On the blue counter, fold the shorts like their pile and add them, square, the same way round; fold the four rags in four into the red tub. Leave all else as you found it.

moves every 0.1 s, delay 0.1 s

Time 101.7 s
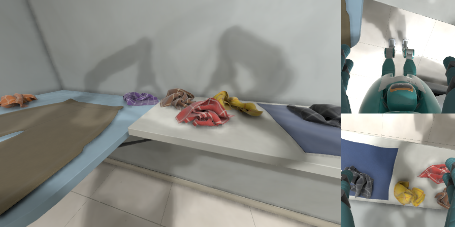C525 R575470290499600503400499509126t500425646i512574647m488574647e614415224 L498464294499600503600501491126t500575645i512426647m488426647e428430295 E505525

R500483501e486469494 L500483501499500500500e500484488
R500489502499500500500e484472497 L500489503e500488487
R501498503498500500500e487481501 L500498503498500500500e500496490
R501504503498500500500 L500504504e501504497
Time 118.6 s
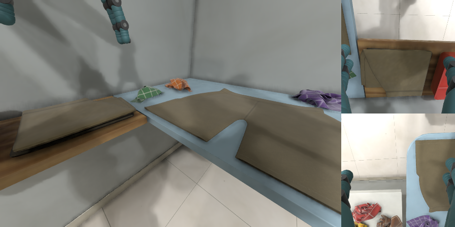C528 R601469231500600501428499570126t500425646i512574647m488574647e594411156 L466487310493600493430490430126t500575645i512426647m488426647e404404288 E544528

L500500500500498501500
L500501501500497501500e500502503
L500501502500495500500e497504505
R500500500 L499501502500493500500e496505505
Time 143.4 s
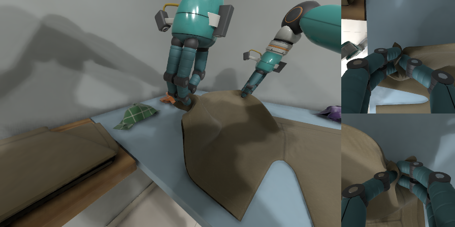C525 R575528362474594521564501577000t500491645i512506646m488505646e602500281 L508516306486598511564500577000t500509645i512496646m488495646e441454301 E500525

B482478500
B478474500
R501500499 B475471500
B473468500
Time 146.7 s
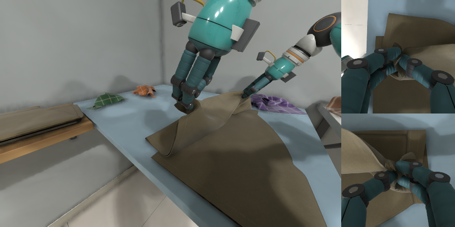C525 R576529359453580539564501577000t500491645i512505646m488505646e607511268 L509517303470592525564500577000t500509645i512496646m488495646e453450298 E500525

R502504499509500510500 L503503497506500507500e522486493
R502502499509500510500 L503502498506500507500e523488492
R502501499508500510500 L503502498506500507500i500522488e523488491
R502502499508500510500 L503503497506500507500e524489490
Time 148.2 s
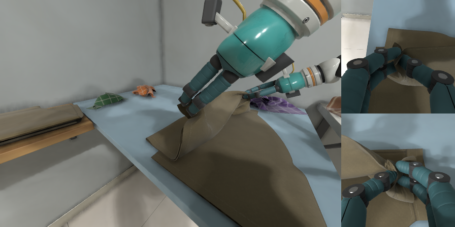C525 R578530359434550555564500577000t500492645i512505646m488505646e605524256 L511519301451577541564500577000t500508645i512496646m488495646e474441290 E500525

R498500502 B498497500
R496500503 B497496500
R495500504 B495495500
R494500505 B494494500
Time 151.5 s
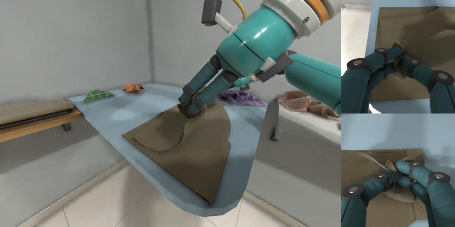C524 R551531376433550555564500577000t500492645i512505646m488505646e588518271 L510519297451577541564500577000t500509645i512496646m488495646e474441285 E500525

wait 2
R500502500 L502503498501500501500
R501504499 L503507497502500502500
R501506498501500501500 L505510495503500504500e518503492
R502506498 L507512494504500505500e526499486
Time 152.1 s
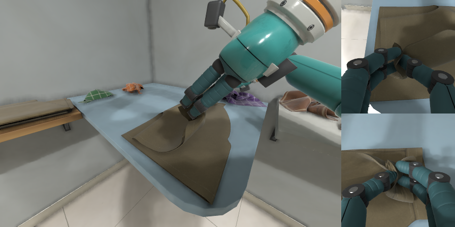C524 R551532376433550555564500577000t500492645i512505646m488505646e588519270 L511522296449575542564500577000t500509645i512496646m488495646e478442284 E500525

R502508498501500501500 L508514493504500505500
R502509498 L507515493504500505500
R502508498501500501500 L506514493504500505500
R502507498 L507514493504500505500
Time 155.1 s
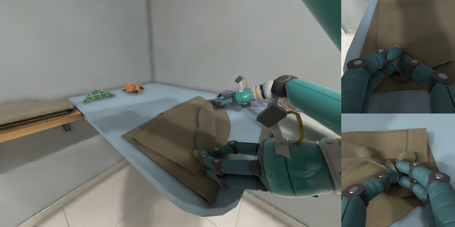C524 R554545373431544557564500577000t500492645i512505646m488505646e587525265 L520545289433550556564500577000t500509645i512496646m488495646e504467267 E500525

R495490505502500502500 L491481509503499503500
R493486506503500504500 L488475511504500505500
R492485507504500504500 L486474512504500505500
R492485507504500504500 L485475513504500505500
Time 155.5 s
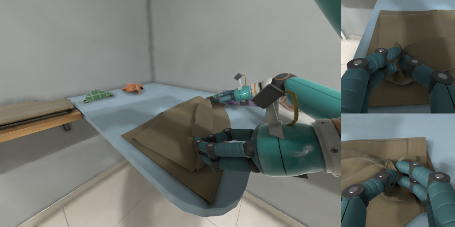C524 R552541374429539559564500577000t500492645i512505646m488505646e586524266 L516538292431544557564500577000t500508645i512496646m488495646e502461269 E500525

R492487507503500504500 L484478515504500505500e498478500
R490489508503500504500 L481481517504500505500e499477498
R489489509504500505500 L480481516504500505500
R489489509504500505500 L480481517504499505500
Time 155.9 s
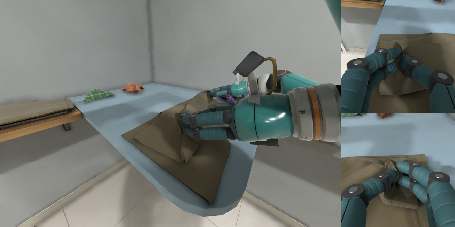C524 R548535378427532560564500577000t500492645i512505646m488505646e583523268 L509527298428536560564500577000t500508645i512496646m488495646e500452270 E500525

R489490509504500505500 L480482517504499506500
R489490509504500504500 L481481517505500506500
R490491509504500504500 L481481516505500505500e494485501
R490490510504500505500 L480482516504500505500e499480494
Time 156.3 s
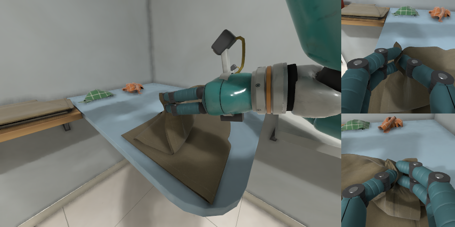C524 R543530382425523562564500577000t500492645i512505646m488505646e579522271 L500518306425525561563500577000t500508645i512496646m488495646e497446272 E500525

R489490509504500505500 L480482517504500505500e499482494
R489490508504500505500 L481481517505500505500e494487501
R489490509504500504500 L481481516504500505500e492489503
R489490510504500504500 L480482517504500506500
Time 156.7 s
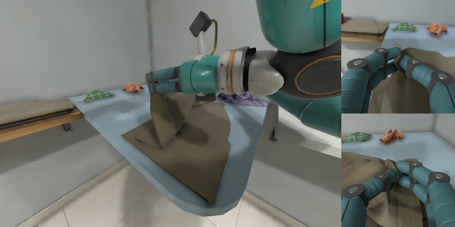C524 R539525386423513563564500577000t500492645i512505646m488505646e575519274 L491510313424516563563500577000t500508645i512496646m488495646e495438271 E500525

R489490509504501505500 L480482517505500506500
R489490509504501505500 L480482516505500505500
R489490509504500505500 L480481516504500505500
R489490509503500504500 L481482516504500505500
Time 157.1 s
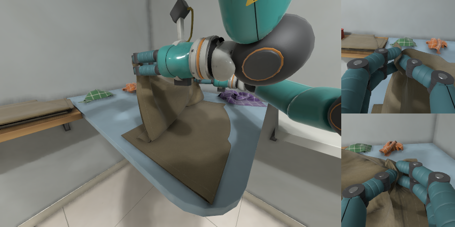C524 R534520390423504564564500577000t500492645i512505646m488505646e570516278 L482501320423505563563500577000t500508645i512496646m488495646e491434272 E500525

R492493507503500503500 L485485513503500504500
R495494505502500502500 L489490509502500503500
R497497502501500502500 L494495505
hold
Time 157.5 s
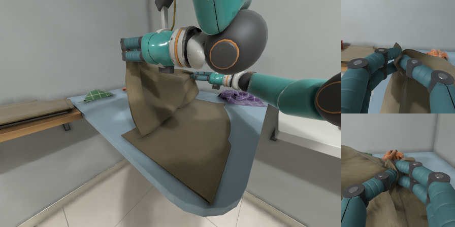C524 R530516393423497564564500577000t500492645i512505646m488505646e567511281 L475494326423497563563501578000t500508645i512496646m488495646e488430273 E500525

R500500500 L501499500501501500500
hold
L500500500500500500500
hold
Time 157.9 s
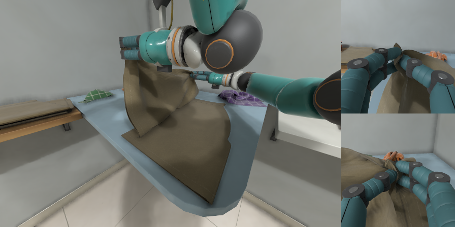C524 R530516393423496564564500577000t500492645i512505646m488505646e567511282 L475494327423497564564500577000t500508645i512496646m488495646e488430273 E500525

hold
hold
hold
hold
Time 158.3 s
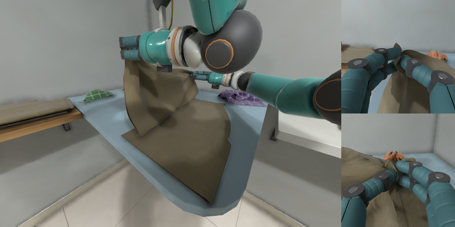C524 R530516393423497564564500577000t500492645i512505646m488505646e567511282 L475494327423497564564500577000t500508645i512496646m488495646e488430273 E500525

hold
hold
hold
hold
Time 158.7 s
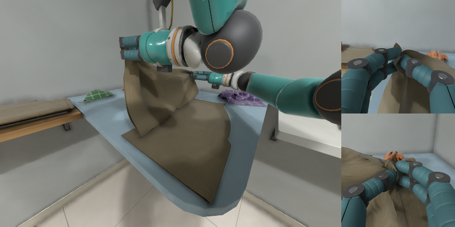C524 R530516393423497564564500577000t500492645i512505646m488505646e567511282 L475494327423497564564500577000t500508645i512496646m488495646e488430273 E500525

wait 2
L498498502
R499499501 L495495504
R497497503 L492491507
R497496503 L490489510
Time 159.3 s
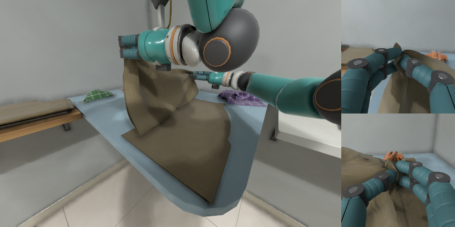C524 R529516393423497564564500577000t500492645i512505646m488505646e567511282 L474493328423497564564500577000t500508645i512496646m488495646e487430273 E500525

R497497503 L489488511
R497498503500500499500 L490488510
R497497502 L492490508
R498498501 L494493506
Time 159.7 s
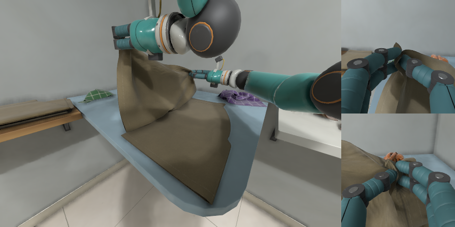C524 R528515395423497564564500577000t500492645i512505646m488505646e566509283 L469488332423497564564501577000t500508645i512496646m488495646e483425273 E500525

R499499501 L497497503
hold
hold
hold
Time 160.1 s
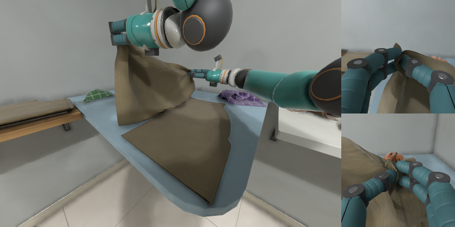C524 R527514395423497564564500577000t500492645i512505646m488505646e566508284 L468486334423497564564500577000t500508645i512496646m488495646e482424273 E500525

hold
hold
hold
hold
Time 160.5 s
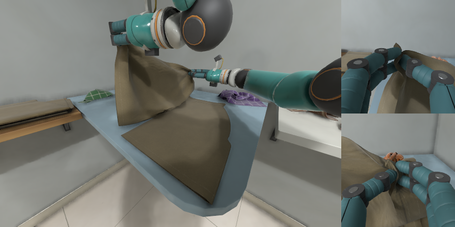C524 R527514395423497564564500577000t500492645i512505646m488505646e566508284 L468486334423497564564500577000t500508645i512496646m488495646e482424274 E500525

hold
hold
hold
hold
hold
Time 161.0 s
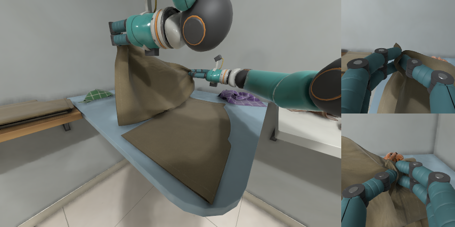C524 R527514395423497564564500577000t500492645i512505646m488505646e566508284 L468486334423497564564500577000t500508645i512496646m488495646e482424273 E500525

hold
R502501498 L504501496
R504502496501500501500 L508503491501500500500
R506503494 L514505487
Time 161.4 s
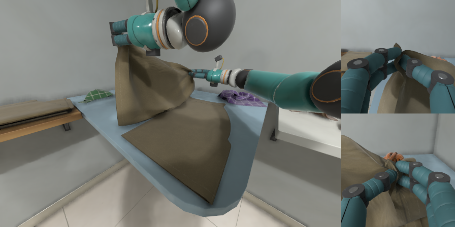C524 R528515394423497564564500577000t500492645i512505646m488505646e566509283 L469487332423497564564500577000t500508645i512496646m488495646e482424273 E500525

R507504493501500502500 L517506484
R508505492 L519507482
R508504492501500502500 L519507482
R508504492 L518510483
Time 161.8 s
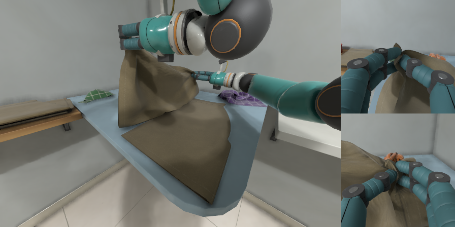C524 R531516391423494564564500577000t500492645i512505646m488505646e567513280 L476490325423497564564500577000t500508645i512496646m488495646e487427271 E500525

R508505492501500501500 L517513484
R508507493501500501500 L516515485
R507508494501499501500 L516515485
R507507494501499501500 L516515485
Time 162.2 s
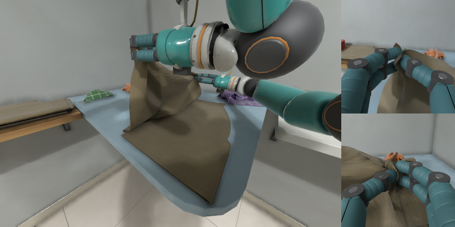C524 R535519388423492564564500577000t500492645i512505646m488505646e569517277 L484495318423496564564500577000t500508645i512496646m488495646e493432269 E500525

R507507494501500501500 L516514485
R507509494 L516515485
R507509494501500501500 L516515485
R507508494 L514517486
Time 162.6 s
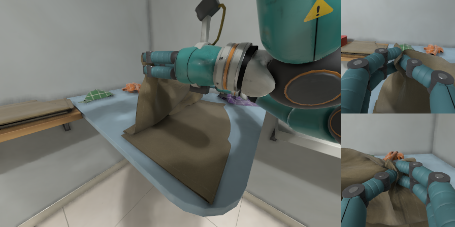C524 R538523386423491563564500577000t500492645i512505646m488505646e570519275 L491502312423496564564500577000t500508645i512496646m488495646e499439267 E500525

R507508494 L513520488499500499500
R506509494 L512521489
R505509495499500499500 L511521489499500499500
R505509495 L511522490499500499500
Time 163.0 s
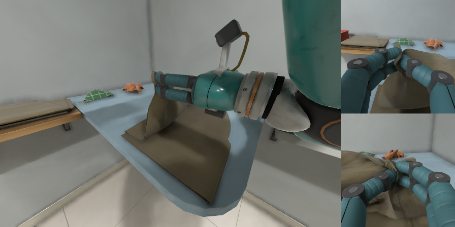C524 R541527383423490563564500577000t500492645i512505646m488505646e571521273 L497511306423498564564500577000t500508645i512496646m488495646e503447265 E500525

R505509495499500499500 L511522490499500498500
R505510495498500498500 L511522489499500498500
R505509495 L511521489499500499500
R506509495499500499500 L510519491499501499500
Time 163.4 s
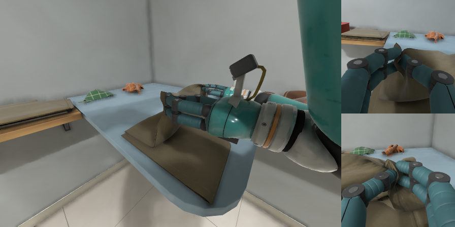C524 R543530381423493564564500577000t500492645i512505646m488505646e573523271 L502521302423501564564499577000t500508645i512496646m488495646e507456263 E500525

R507512495498500499500 L506512495
R506513496
R506512497
hold
hold
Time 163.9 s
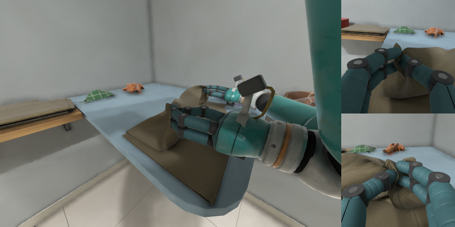C524 R544531380423494563563498578000t500492645i512505646m488505646e574524271 L504525300423502564564499577000t500508645i512496646m488495646e509462262 E500525

hold
L503498501
L504498501
L505498501500499500500
hold
L503499501
